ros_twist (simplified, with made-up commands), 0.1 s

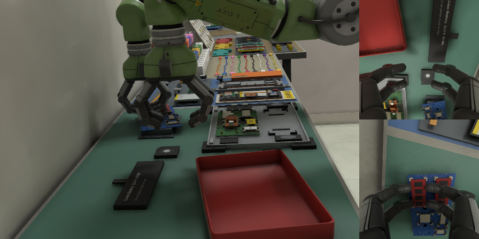R 643 -32 20, 1 0 -100, -97 -24 -1, 23, tips 18 -21 130, 18 19 130, -18 19 130, -18 -20 130. L 527 267 77, 0 0 -100, 100 -1 0, 48, tips 18 32 132, 18 -32 131, -18 -32 131, -18 32 131. Base. Camera 419 1044 324, 12 -95 -29, -99 -10 -8

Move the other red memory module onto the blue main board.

right_twist: {linear: {x: 0.007, y: 0.010, z: 0.042}, angular: {x: 0.00, y: 0.00, z: 0.00}}
right_gripper: {position: 0.029}
right_thumb: {thumb_x: 0.000, thumb_y: -0.018, thumb_z: -0.002}
right_index: {index_x: 0.000, index_y: 0.000, index_z: 0.000}
right_middle: {middle_x: 0.000, middle_y: 0.000, middle_z: 0.000}
right_ring: {ring_x: 0.000, ring_y: -0.013, ring_z: -0.001}
left_twist: {linear: {x: 0.000, y: 0.000, z: 0.000}, angular: {x: 0.00, y: 0.00, z: 0.00}}
left_gripper: {position: 0.048}
left_thumb: {thumb_x: 0.000, thumb_y: 0.000, thumb_z: 0.000}
left_index: {index_x: 0.000, index_y: 0.000, index_z: 0.000}
left_middle: {middle_x: 0.000, middle_y: 0.000, middle_z: 0.000}
left_ring: {ring_x: 0.000, ring_y: 0.000, ring_z: 0.000}
cmd_vel: {linear: {x: 0.000, y: 0.000}, angular: {z: 0.00}}
